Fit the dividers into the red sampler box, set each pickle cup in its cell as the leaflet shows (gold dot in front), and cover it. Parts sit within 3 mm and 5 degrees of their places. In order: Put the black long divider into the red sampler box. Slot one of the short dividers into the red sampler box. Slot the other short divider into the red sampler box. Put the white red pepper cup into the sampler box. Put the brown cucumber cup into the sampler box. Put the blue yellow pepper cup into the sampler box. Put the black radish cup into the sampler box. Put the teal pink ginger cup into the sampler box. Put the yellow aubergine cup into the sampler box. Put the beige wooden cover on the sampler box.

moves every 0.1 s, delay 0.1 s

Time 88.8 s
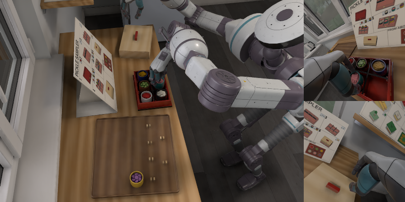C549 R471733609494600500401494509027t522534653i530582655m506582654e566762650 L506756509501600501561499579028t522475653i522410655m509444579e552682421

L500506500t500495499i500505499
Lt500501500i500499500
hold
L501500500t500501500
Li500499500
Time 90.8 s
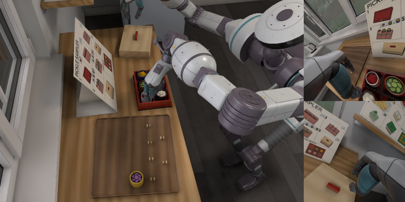C549 R471733609494600500401494509027t522534653i530582655m506582654e566762650 L499746475500600501561499579041t522484653i522400655m509446593e565678395

L490499448e522506465
L490500448e523505467
L491501448e523505470
L490500449e523505472
L490500449e522507474
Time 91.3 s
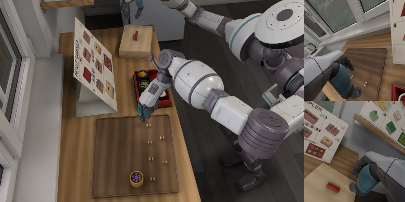C549 R471733609494600500401494509027t522534653i530582655m506582654e566762650 L493746447500600501561499579041t522484653i522400655m509446593e577681377

L490500448e523508474
L491501448e522509476
L490500449e522507478
L490500449e521507480
L490500449e521507481
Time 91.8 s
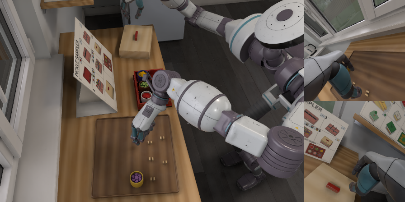C549 R471732609494600500401494509027t522534653i530582655m506582654e566762650 L487745420500600501561499579041t522484653i522400655m509446593e589685364

L490501448e519508483
L490502448e518507485
L491504450
L492508454
L493512461
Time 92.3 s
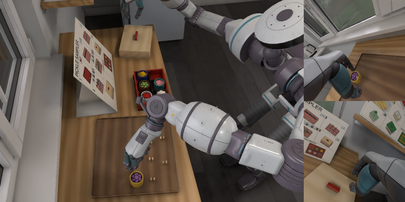C549 R471733609494600500401494509027t522534653i530582655m506582654e566762650 L482747392500600501561499579041t522484653i522400655m509446593e598689355

L495516477
L498517492e500506498
L499511500
L500505502
hold
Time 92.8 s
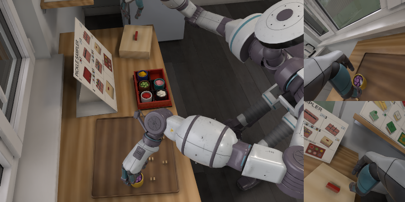C549 R471733609494600500401494509027t522534653i530582655m506582654e566762650 L480754384500600501561500579041t522484653i522400655m509446593e601694352

hold
hold
L500504501
L500508502
L500511501
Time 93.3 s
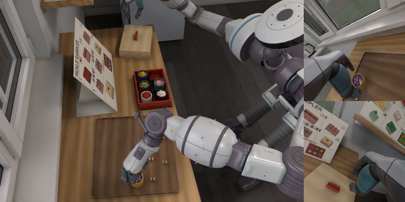C549 R471733609494600500401494509027t522534653i530582655m506582654e566762650 L480755384500600501561500579041t522484653i522400655m509446593e600694352

L500511500
L500510500
L500508500t500498500i500502500
L500505500t500495500i500505500
L500503500t500491500i500508500
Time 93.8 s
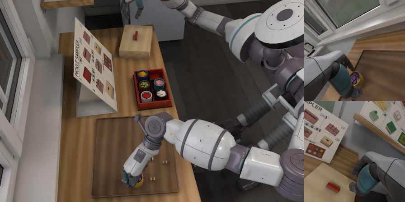C549 R471733609494600500401494509027t522534653i530582655m506582654e566762650 L480760384500600501561500579040t522483653i522401655m509446593e600697352

Lt500495500i500505500
Lt500497500i500505500
Lt500497500i499500500
hold
Li501505499
Lt501491498i502513498m500500497
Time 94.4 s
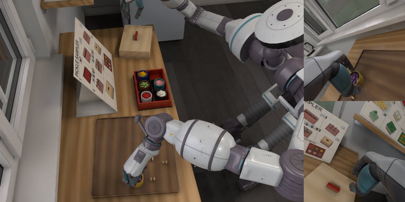C549 R471733609494600500401494509027t522534653i530582655m506582654e566762650 L480761384500600501561500579030t522476653i521406655m509446593e600697351

Lt501484497i503519497m500501496
L500494500t501482497i502519497
L500487501t501481496i502519496m500500496e499491503
L500476501m500500496e502485503
L501467504m500500496
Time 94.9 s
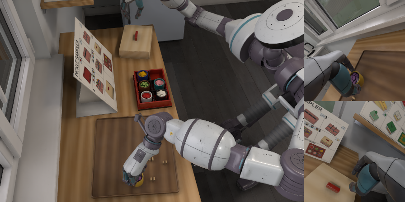C549 R470733609494600501401494509027t522534653i530582655m506582654e566762650 L480758384500600501561500579027t522476653i522410655m509446588e600696352

L502463516m500500496
L505466531
L506475543m500500496e488482514
L507485549e485484516
L507493552m500499497e482488517
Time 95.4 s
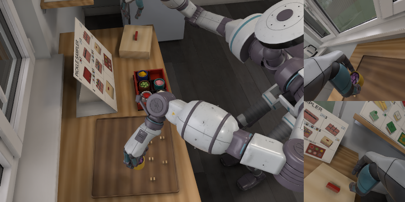C549 R471733609494600501401494509027t522534653i530582655m506582654e566762650 L482742396499600501561500579027t522475653i522410655m509446582e598687356

L508497552e480489519
L508499552
L508500553m500499499
L508500553e477491524
L508500553
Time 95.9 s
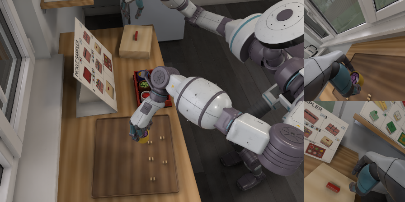C549 R471733609494600501401494509027t522534653i530582655m506582654e566762650 L487740424499600500561500579028t522475653i522410655m509445579e588682365

L508499552
L508500552e477494527
L507500552e477492530
L508499553e478492531
L508499553e477495533
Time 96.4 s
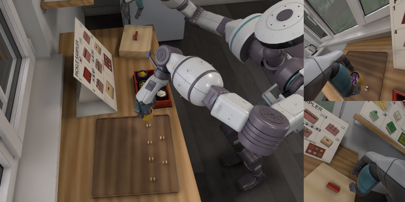C549 R471733609494600501401494509027t522534653i530582655m506582654e566761650 L491740452500600500561500579028t522475653i522410655m509444579e576678380

L508500552e478494535
L508500552e479494537
L508500553e479496539
L508500553e480497540
L508499552e482496541
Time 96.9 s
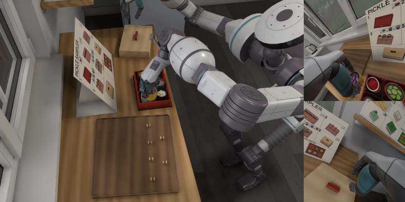C549 R471733609494600501401494509027t522534653i530582655m506582654e566762650 L496740480500600500561500579028t522475653i522410655m509444579e564675399

L508499552e484497540
L508500552e485498542
L508501552e486499544
L508501552e488499545
L508503549e490501542
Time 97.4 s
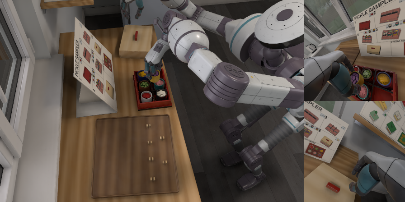C549 R471733609494600501401494509027t522534653i530582655m506582654e566761650 L500740508500600500561499579028t522475653i522410655m509444579e555674422

L507505542e492503536
L504509527
L502512513
L500509503
L500503500
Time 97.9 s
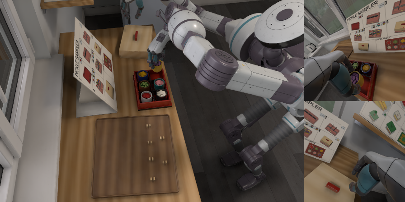C549 R471733609494600501401494509027t522534653i530582655m506582654e566762650 L504744527501600500561499579028t522475653i522410655m509444579e551675439

L500500499
hold
L500500500
hold
L500501500
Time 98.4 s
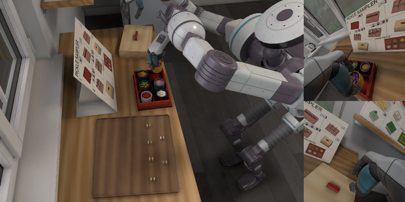C549 R471733609494600500401494509027t522534653i530582655m506582654e566762650 L504745527501600501561499579028t522475653i522410655m509444579e551676439

L500505499
L500511499
L500516499
L500519500
L500519500e497508499
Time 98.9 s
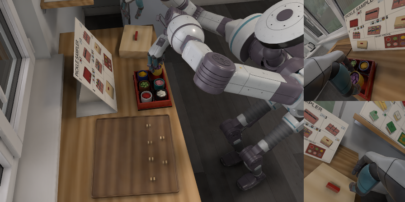C549 R471733609494600500401494509027t522534653i530582655m506582654e566762650 L503750526501600501561499579028t522475653i522410655m509444579e550679439

L500517500e498505501
L500513500
L500510500t500486498i502514498
L500506500t500495499i501505499
Lt500501500i500499500
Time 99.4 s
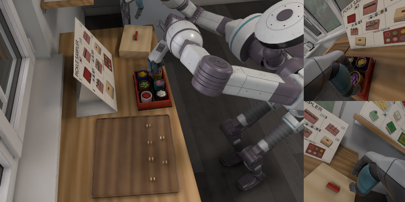C549 R471733609494600500401494509027t522534653i530582655m506582654e566762650 L503758526501600501561499579028t522476653i522409655m509444579e548682439

L500500500
Lt500501500
Li500499500
Lt500503500i499498500
Lt500505500i499495500m500501504
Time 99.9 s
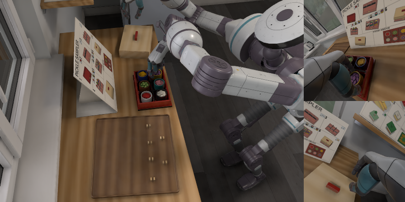C549 R471733609494600500401494509027t522534653i530582655m506582654e566762650 L503758526501600501561499579032t521477653i522407655m509444579e548682439

Lt501506500i500496500m500500507
Lm500500507
R501503497 L500495500t500505501m500500508
R503508493 L500488501t501505501m500500506
R505514486 L500476500t500504500i500497500m500501505
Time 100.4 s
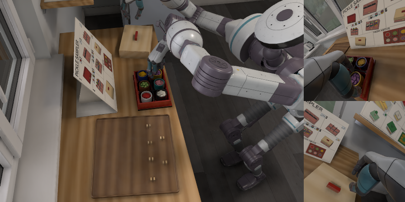C549 R471733608494600501401494509027t522534653i530582655m506582654e566762650 L503757526501600501561499579039t521483653i522403655m509445589e548682439

R507520480e511504504 L501465497500501500500t500501500e508482495
R509523477e514503506 L503460487500502500500t500499500m500500502e511478485
R509524478e511509501 L506462474500503500500e514479472
R506521484499499500500e507513497 L508470462500503500500t500499500e515484460
R502517491 L509479454500504500500e517489452
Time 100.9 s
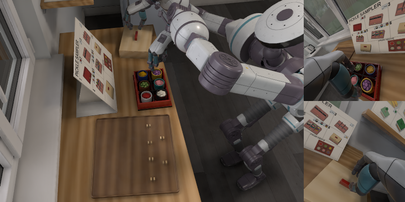C549 R475745598494600501401494509027t522534653i530582655m506582654e571766650 L505738519500600501564500577041t522484653i521400655m509445593e553673432

R501510497 L510487451500504499500e519493449
R500505500 L510491449500504499500e521496448
L510493449499504499500e522499449
R500500500 L511494449499503500500e524501450
L511495449500503500500e527502451
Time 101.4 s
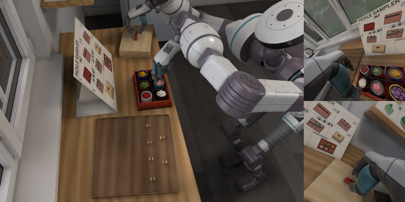C549 R475749596494600500401494508027t522534653i530582655m506582654e573770649 L510732492500600500570500572041t522484653i521400655m509445593e564670405

L510495449500504499500e529504451
L510495449499504499500e531505453
L511495449499504499500e534505455
L511495449500504500500e538506455
L510494449500503500500
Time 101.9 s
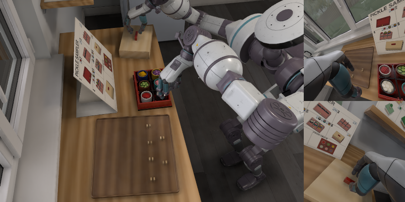C549 R475749596494600500401494508027t522534653i530582655m506582654e573770649 L516730465500600500575500566041t522484653i521400655m509445593e580672379

L511495448500503500500
L511496449500504500500
L510496451e542510466
L509495455499502499500
L507495464
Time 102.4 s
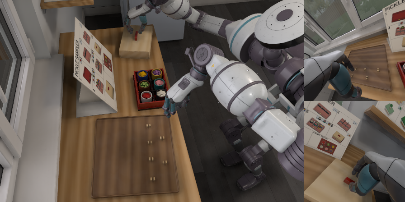C549 R475748596494600500401494508027t522534653i530582655m506582654e573770649 L521727438499600501578500562041t522484653i521400655m509445593e602678357

L505498475
L502499487
L501500495
L500500500
hold
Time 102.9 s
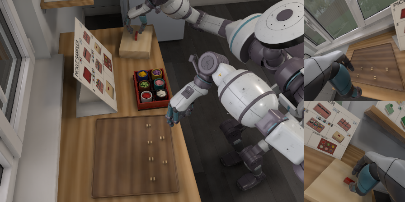C549 R475749596494600500401494508027t522534653i530582655m506582654e573770649 L523726428500600500579500561041t522484653i521400655m509445593e611681350

hold
R500503500
R501508499
R501511499
R500512500i500499500
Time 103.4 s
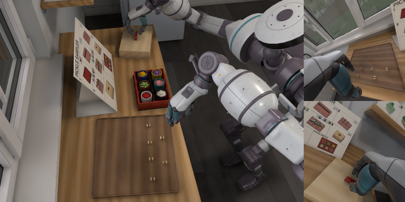C549 R475751596494600500401494508027t522534653i530582655m506582654e573771649 L523726428500600500579500561041t522484653i521400655m509445593e611681351

R499510500t500503500i500496500m500497500
R500509500i500495500m500496500
R500506500i500495500m500496500
R500503500t500503500i500495500m500496500
R500501500i500495500m500496500
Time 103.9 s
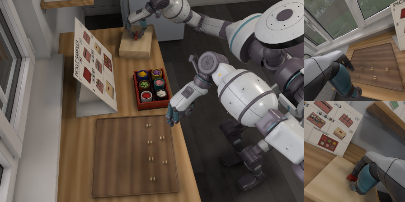C549 R475755596494600500401494508020t522537653i530577655m506578654e575774648 L523726428500600500579500561041t522484653i521400655m509445593e611681351

Rt499503500i500495500m500496500
Rt499503501i500495500m500496501
Ri500499500m500496501
Rt500501500m500495500
Rt500502499i500498499m500498499
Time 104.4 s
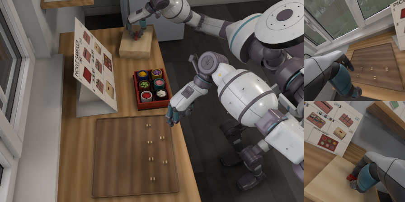C549 R475755596494600500401494508012t521540654i530572655m506572655e575775648 L523726428500600500579500561041t522484653i521400655m509445593e611681351

Rt501511497i500491497m500496498
Rt502520494i500486495m500494497
Rt503525492i499483494m500492496
R500496500i499484494
R500490500
R500481500
R501472499
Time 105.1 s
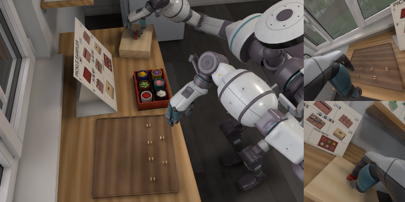C549 R475753596494600500401494508008t521542653i529570655m505571654e575773648 L523726428500600500579500561041t522484653i521400655m509445593e611681351

R503466488500499500500
R506465474500497500500
R509472462500496500500
R510482454500495500500
R511491450500494500500
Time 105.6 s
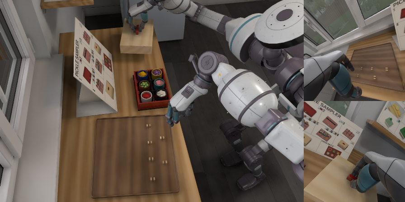C549 R478737584494600500400494504008t521542653i529570655m505571654e567757652 L523726428500600500579500561041t522484653i521400655m509445593e611681351

R512495449500494500500
R511497449499494500500
R511498448499494500500
R512499448499494500500
R512498450499494500500
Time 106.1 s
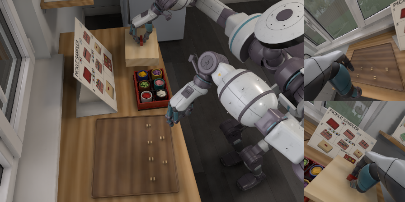C549 R484736557494600501400494493008t521542653i529570655m505571654e562729655 L523726428500600499579500561041t522484653i521400655m509445593e611681351

R511499452498495500500e498424490
R510499455498496500500
R508500463498497500500
R506500474
R503500485
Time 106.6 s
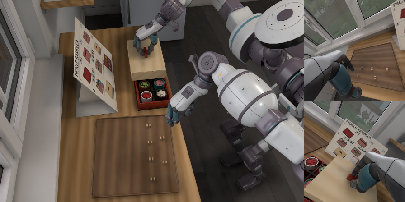C549 R489735534494600500401494486008t521542653i529570655m505571654e560688648 L523726428500600500579500561041t522484653i521400655m509445593e611681351

R501500495
R500501500
hold
hold
hold
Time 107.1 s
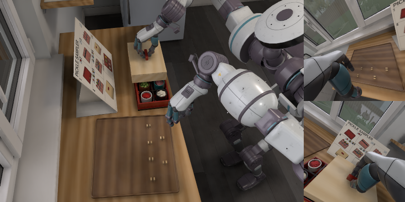C549 R489736532494600499401494486008t521542653i529570655m505571654e559684646 L523726428500600500579500561041t522484653i521400655m509445593e611681351

R502500489t502524492m501493497
R505501477
R509501464499499500500
R511502455
R511503455498500499500
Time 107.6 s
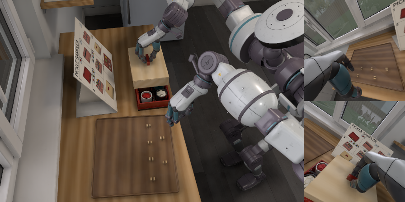C549 R492736521494600498401494486008t521542653i529570655m506571655e556673639 L523726428500600499579500561041t522484653i521400655m509445593e611681351

R510505460
R507508473
R504512485
R502514495
R501514499
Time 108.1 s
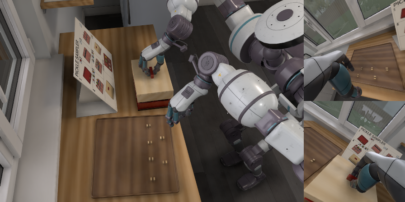C549 R496741505495600497401494486008t521542653i529570655m506571655e549657621 L523726428500600500579500561041t522484653i521400655m509445593e611681351

R500513500
R500512500
R500508500
hold
hold
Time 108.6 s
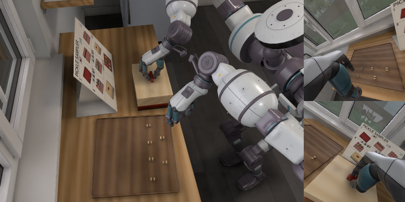C549 R496747505495600497401494486008t521542653i529570655m506571655e546658620 L523726428500600500579500561041t522484653i521400655m509445593e611681351

hold
R500504500
R500509500
R500511500
R500511500t501518494i500488495m501494497
R500508500t500506498i500496498m500498499
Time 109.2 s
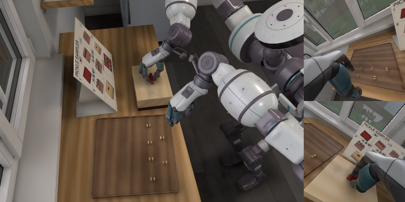C549 R496750505495600497401494486008t521542653i530570655m506571655e545659619 L523726428500600500579500561041t522484653i521400655m509445593e611681351

R500504500t500499500i500501500m500501500
R500501500
Ri500501500m500501500
Rt500499500m500501500
Rt500497500i500503500m500503500
Rt500494500i500508500m500507500
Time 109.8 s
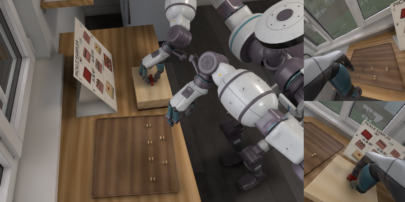C549 R496752505495600497401494486013t521539653i530573655m506573655e544660619 L523726428500600500579500561041t522484653i521400655m509445593e611681351

Rt501494500i500509500m500508500
R500498500t501500500i500502500m500502500
R500495500t500499500i500502500m500502500
R500490500t500496500i500504500m500504500
R500485500t500492500i500508500m500509500
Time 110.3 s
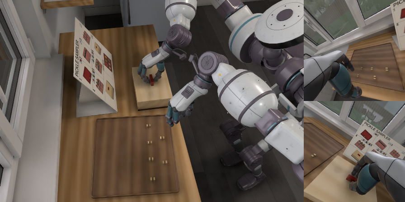C549 R496751505495600496401494486025t521535653i530580655m506580655e544660619 L523726428500600500579500561041t522484653i521400655m509445593e611681351

R501478501t500489500i500510500m500510500e508498507
R501469505t500489500i500511500m500511500
R501463512t500489500i500511500m500511500
R502462521t500489500i500511500m500511500
R503466529t500491500i500509500m500509500
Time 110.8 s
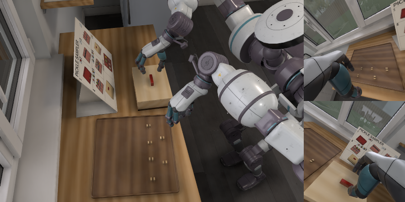C549 R496736509494600496401494486057t521519654i530596655m506596655e550659624 L523726428500600500579500561041t522484653i521400655m509445593e611681351

R504472534t500495500i500505500
R503478533
R502483526
R502490517
R501496507
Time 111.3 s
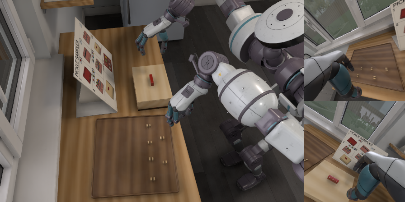C549 R498723524494600496401494486070t521513654i530603655m505603655e561671641 L523726429500600500579500561041t522484653i521400655m509445593e611681351

L500500499
hold
R500500500
hold
hold
